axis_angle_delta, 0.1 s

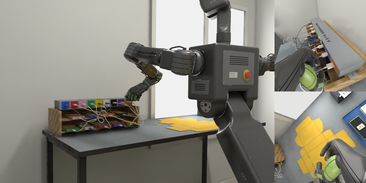R 471 -420 265, -3 91 -42, 55 -33 -77, 8, tips 17 30 107, 18 64 108, 6 44 74, -10 40 66, -21 39 59. L 590 158 165, 46 4 -89, 7 -100 -1, 10, tips 17 -29 106, 17 -65 108, 7 -44 74, -10 -40 66, -22 -39 60. Base. Camera -830 940 303, 86 -50 -5, -50 -87 1

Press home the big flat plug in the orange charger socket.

right position: 0.0 0.0 0.0; gripper: 0.9; thumb: 0.0 0.0 0.0; index: 0.0 0.0 0.0; middle: 0.0 0.0 0.0; ring: 0.0 0.0 0.0; little: 0.0 0.0 0.0
left position: 0.6 0.1 -0.9; gripper: 1.1; thumb: 0.0 0.0 -0.1; index: 0.0 0.0 0.0; middle: 0.0 0.0 0.0; ring: 0.0 0.0 0.0; little: 0.1 0.0 0.0
base: 0.0 0.0 0.0
